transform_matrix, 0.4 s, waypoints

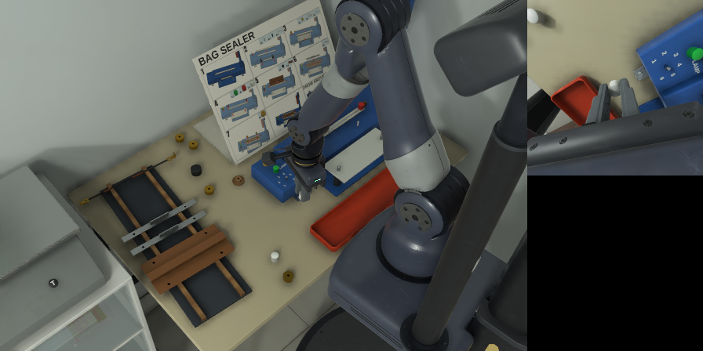R 358 8 79, 0 1 -100, 94 -35 0, 17. Base. Camera -176 714 1185, 44 -47 -76, -73 -68 0
matrix: 0.349 0.937 0.000 0.358 0.937 -0.349 0.011 0.008 0.010 -0.004 -1.000 0.079; gripper: 0.017
base: 0.000 0.000 0.000

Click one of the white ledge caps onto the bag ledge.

matrix: 0.349 0.937 0.001 0.351 0.937 -0.349 -0.001 -0.092 -0.001 0.001 -1.000 0.108; gripper: 0.000
